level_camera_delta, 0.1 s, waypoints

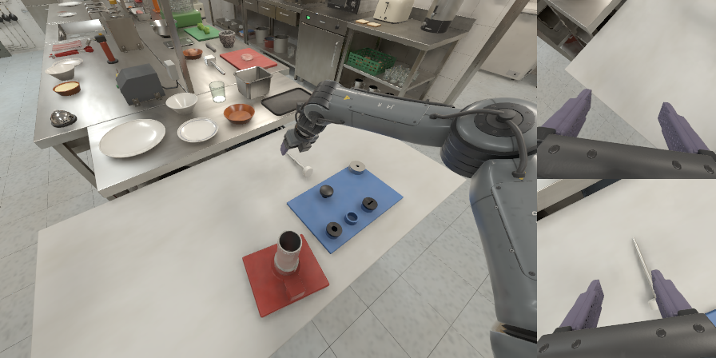R 90 498 571, -15 89 43, 94 0 33, 68. L -513 298 43, 10 84 53, 89 16 -43, 94. Base. Camera 616, 0 76 65, 100 0 0

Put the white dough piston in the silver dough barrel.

R505547574508478504500 L500500500 B500500500
